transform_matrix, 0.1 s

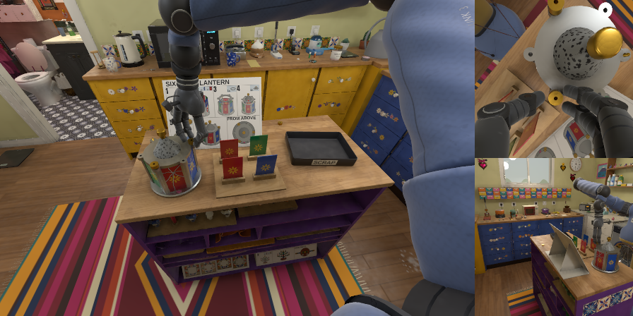R 667 43 172, -2 11 -99, 80 60 5, 28, tips 0 -26 177, 15 24 178, -15 25 178. Camera 138 -19 555, 72 -13 -68, -18 -98 0
matrix: -0.601 0.799 -0.021 0.667 0.793 0.599 0.109 0.043 0.100 0.049 -0.994 0.172; gripper: 0.028; thumb: 0.000 -0.026 0.177; index: 0.015 0.024 0.178; middle: -0.015 0.025 0.178

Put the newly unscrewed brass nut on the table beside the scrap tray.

matrix: -0.380 0.925 -0.022 0.666 0.918 0.380 0.111 0.043 0.111 0.022 -0.994 0.167; gripper: 0.029; thumb: 0.000 -0.027 0.177; middle: -0.015 0.024 0.178
